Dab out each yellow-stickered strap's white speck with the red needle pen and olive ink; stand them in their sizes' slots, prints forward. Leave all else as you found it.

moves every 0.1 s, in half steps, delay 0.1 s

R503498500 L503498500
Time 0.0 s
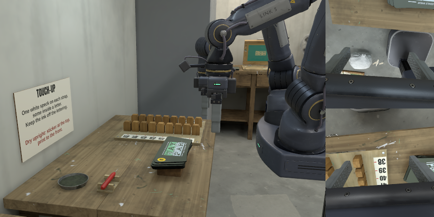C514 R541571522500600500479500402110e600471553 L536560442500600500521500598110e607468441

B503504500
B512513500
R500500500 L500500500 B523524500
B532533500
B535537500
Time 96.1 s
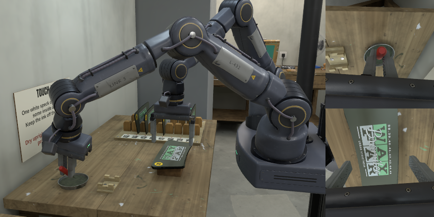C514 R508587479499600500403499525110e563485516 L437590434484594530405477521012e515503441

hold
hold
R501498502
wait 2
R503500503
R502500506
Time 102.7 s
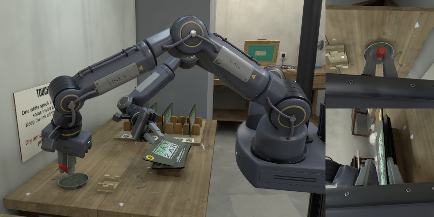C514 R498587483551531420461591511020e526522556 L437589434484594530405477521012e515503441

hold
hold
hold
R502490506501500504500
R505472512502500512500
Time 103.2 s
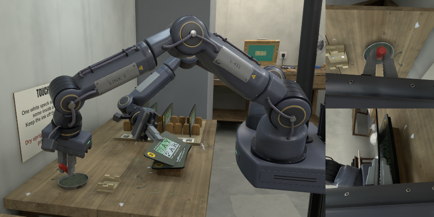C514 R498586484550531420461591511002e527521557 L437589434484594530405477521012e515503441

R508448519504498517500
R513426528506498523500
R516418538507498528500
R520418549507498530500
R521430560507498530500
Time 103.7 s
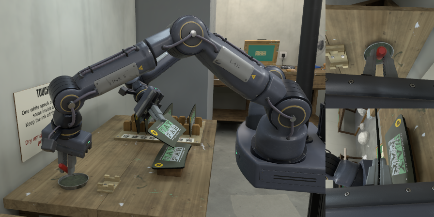C514 R501570491543545422443581515002e535504561 L437589434484594530405477521012e515503441

R526442569508498532500
R529456579510498534500 L508488509497500500500
R532468585508498532500 L516472523496498498500e510478528
R533476593508498532500 L526456544493498498500
R534482594510496534500 L537450563491500495500
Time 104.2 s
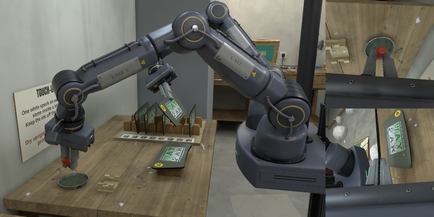C514 R508557511528562426421558520002e556484572 L439585437485595528404479520012e516500444

R535482593510496534500 L547450575488500495500
R533482593508498532500 L552462582486498493500
R533482593508498532500 L554470587488498492500
R533480593510498534500 L553472589489500493500
R534484591511498532500 L553472586489500493500
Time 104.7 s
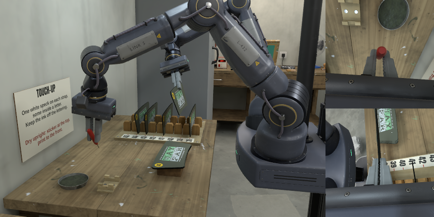C514 R517552540505574433406526522002e585472581 L453573461491598516403487522012e531484461

R534488591510498534500 L554474587489498493500
R529504582507498528500 L556474589489498493500
R525528568507498521500 L556472589488500492500
R517552548504500515500 L553474586486500493500e540492561
R510564528 L549476581489498493500e536498556
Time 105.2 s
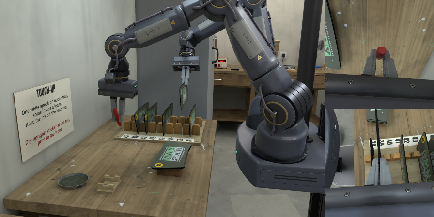C514 R524557560488577438402501521002e598470583 L468566485497600505403496522012e543479476

R507562515503500503500 L543478571491498495500
R506548508 L530484548495500497500
R505530503 L520490527497500497500
L510496510499500498500
hold
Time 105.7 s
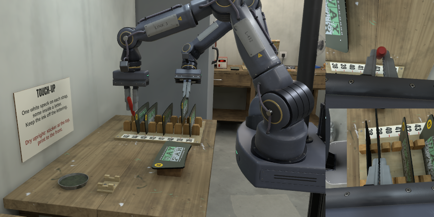C514 R525568562487578439402500521002e593472585 L475563497500600500402500521012e548479483

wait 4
R500498497 L500500497
hold
R502498496
L502498496
hold
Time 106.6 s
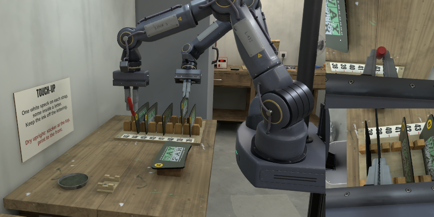C514 R525568562487578439402500522002e593472585 L475563497500600500402500521012e548479483

R502502499 L505500496
R502512499 L519508492504500499500
R502526499 L537518482508502501500
R500538497 L557528471513502500500
R500542497 L570534465514502499500
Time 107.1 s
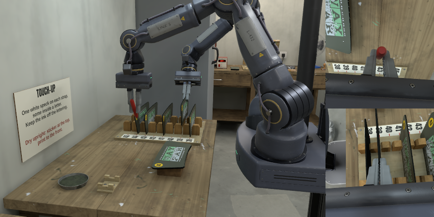C514 R525571562487578439402500521002e591473586 L479565495500600503402499522012e550476480

R502538499 L576538463516502497500
R502530499 L579540463514504499500
R502522499 L570538465513502500500
R502514499 L557536471510502500500
R502506499 L540530480
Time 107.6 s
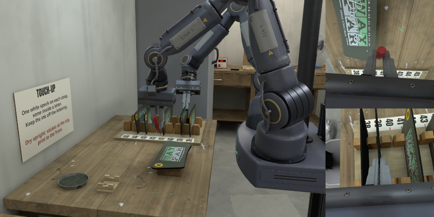C514 R525581562486578439402500521002e584476589 L499577485501598517403496524012e558469463

L525524487502500499500
L513514494
R502500499 L505504496
hold
L502498499
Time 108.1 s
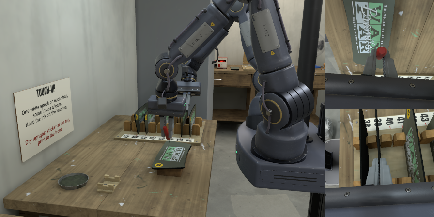C514 R525581562487578439402500522002e584476589 L504581483501598519403497524012e558469462

R502500499498500501514
L501502502
L501504504
L503504503
L503504500
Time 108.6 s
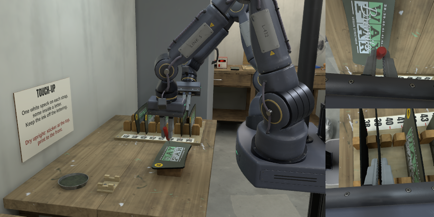C514 R525581562486578439402500522016e584476589 L504582484502598518403497524012e558469463

L502504499
L502504499
L503500500
L503496500
L503498500
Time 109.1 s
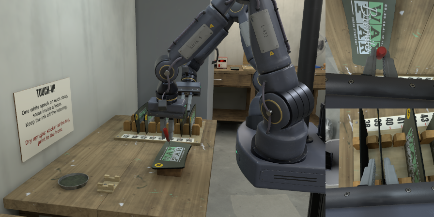C514 R525581562486578438402500522016e584476589 L504583484502598519403497524012e557469463

L503502500
L503500500
L503498500
hold
L503500500
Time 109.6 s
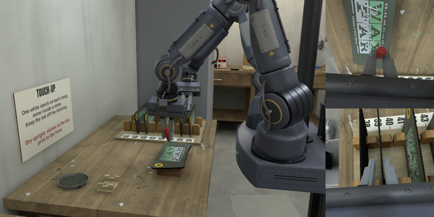C514 R525581562486578438402500522016e584476589 L505583484501598519403497524012e557469463

hold
L500498500
L500498500
L500500500
hold
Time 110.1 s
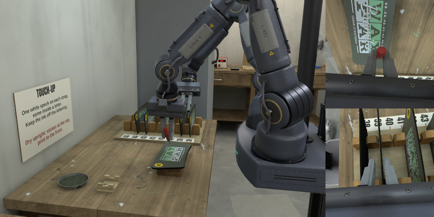C514 R525581562486578438402500522016e584476589 L504583484502598519403497524012e557469463

L500498500
hold
L500500497
hold
L500498497
hold
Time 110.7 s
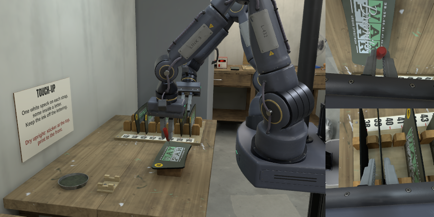C514 R525581562486578438402500522016e584476589 L504583484502598519403497524012e557469463

L502500499
L502500499
L503498497
hold
L503500500
L503498500
L502494499
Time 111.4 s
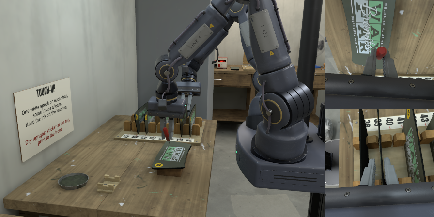C514 R525581562486578438402500522016e584476589 L504583484501598519403497524012e557469463

L501490494
L501490492
hold
hold
hold
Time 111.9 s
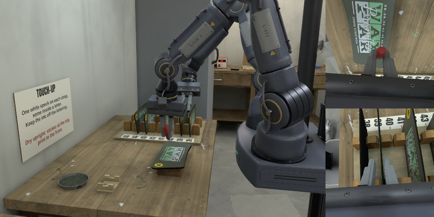C514 R525581562486578438402500522016e584476589 L504581483501598519403497524012e558469462

R502476496 L486486486501500502500
R500452487502500499540 L467474473503500503500
R497434471504500499540 L447474458504500505500
R491430455509500498540 L430482447505500506500
R487452431516500497540 L421494439505498509500
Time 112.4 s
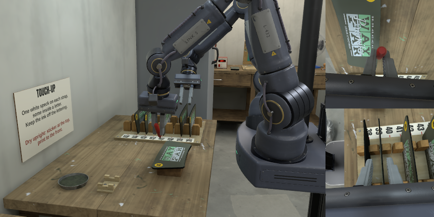C514 R524571558487579440402500522033e589473586 L495577477499598521403494524012e557469459

R484480412522500495540 L418502435505498509500
R483496405525500495540 L418504435505500509500
R481502404526500494540 L416504437505500509500e440532490
R482508403526500494527 L418504438504500507500
R482512406525502495500 L419504437504498507500
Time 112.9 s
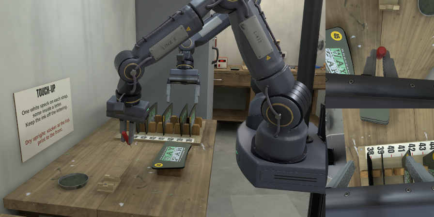C514 R519567534491591459402500521105e588470577 L472578459492596525404486523012e542475455

R483514405523502496500 L418504435505498509500
R483518405522500495500e438508432 L418506438506500508500
R483524408522500495500 L422514443505500506500
R482528409520502496500 L426524445502498506500
R481532412519502497500 L434534451502498506500
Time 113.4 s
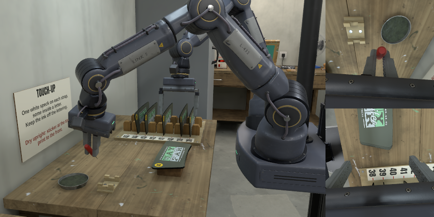C514 R513573506496598482402500522110e569472554 L448582441486595529405479521012e523492447

R483536413519500497500 L446538459
R483538413517500496500 L460536471
R485538416516500497500 L473528480
R489538431512500498500 L488514492
R493538448507500499500
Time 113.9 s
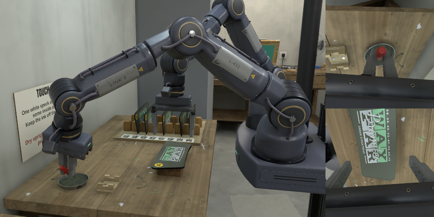C514 R509583484499600497402500522110e560480532 L437590434485594530405478521012e515503442

R496534464504500499500 L503496503
R498528476
R500516487
hold
hold
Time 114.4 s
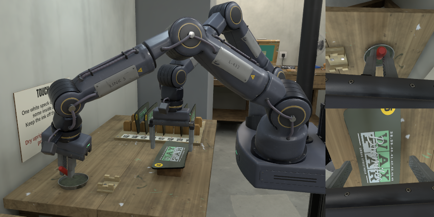C514 R507590477500600500402500522110e556488521 L437590434484594530405478521012e514504442

hold
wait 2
R504498505 L503496503
L504496505
hold
hold
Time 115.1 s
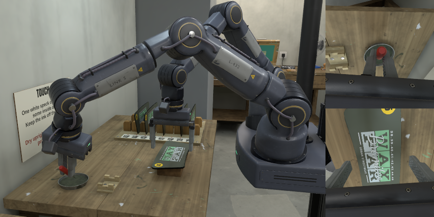C514 R508590477500600500402500522110e556487521 L438590434484594530405478521012e514503442

R501500502
hold
R503510503
R504518505
R503518503
R501512502
R500506503 L501500502
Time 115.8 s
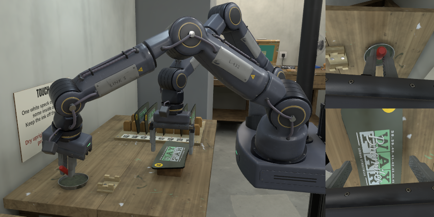C514 R508594477500600500402500522110e555489521 L438590434484594530405478521012e514503442

R497502503 L501504502
R493500504 L501506502
R487498506 L503506500
R481498505 L503504500
R477498506e482512507 L503502500
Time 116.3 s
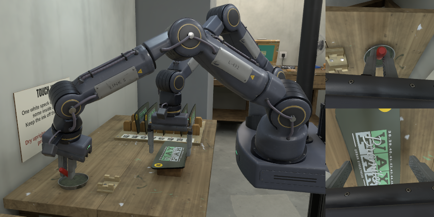C514 R505594478500600500402500522110e553490521 L437592434485594530405478521012e514504442

R477498506e482512507 L501502502
R478498508e485512504 L503502503
R487496506e491508502
R491492505501502502474e497504503
R487490503
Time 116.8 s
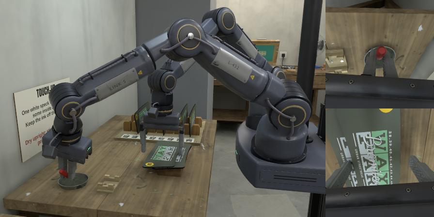C514 R500594479500600500402500522110e550492522 L437592434484594530405477521012e514504442

R481492505498500501500
R487494506
hold
hold
hold
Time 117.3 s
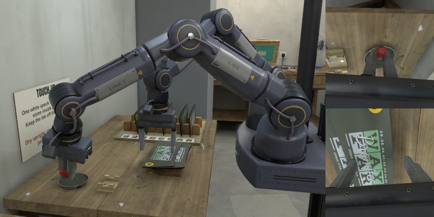C514 R496593480499600500402499522084e549493523 L437592434484594530405477521012e514505442

hold
hold
R502498499492504491500 L503494500
R502498499485508482500 L503488500
R501498502480510475500 L501480502
R503498500477510475500 L503480503
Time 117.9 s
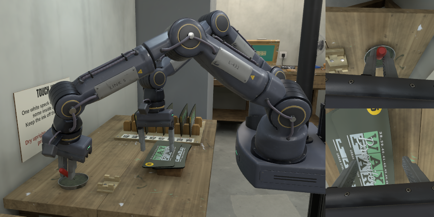C514 R496593480508599493404509525084e546495526 L437591434485594530405478521012e514504442

R502496499475510474500 L503484503
R502496499475510474500 L503490500
R501494502477510475500
R503494503477510475500
R503492503477510475500 L503498503
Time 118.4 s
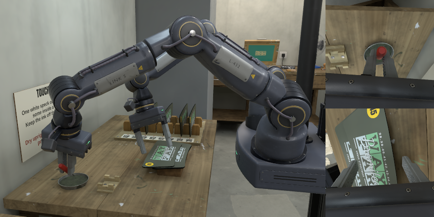C514 R496592480530590469412539529084e537502537 L437589434484594530405478521012e515503442

R504494505478510474500
R504494505478510474500
R504494505475510474500
R504492505477510475500
R505492506477510475500
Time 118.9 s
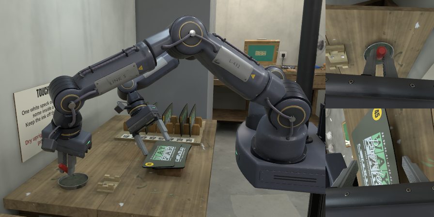C514 R496590480546572448428565525084e530512546 L437589434484594530405478521012e515503442

R505492506477510475500
R505492509477512472500
R506490508478510474500
R506492508477510475500
R505492506479510478500
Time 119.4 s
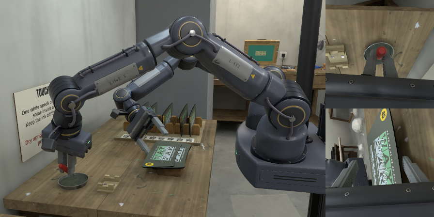C514 R497588482555544429451586514084e526524557 L437589434484594530405478521012e515503442

R505494506485508482500
R507496505490504488500
R504498505495502494500
hold
R501498502499500498500
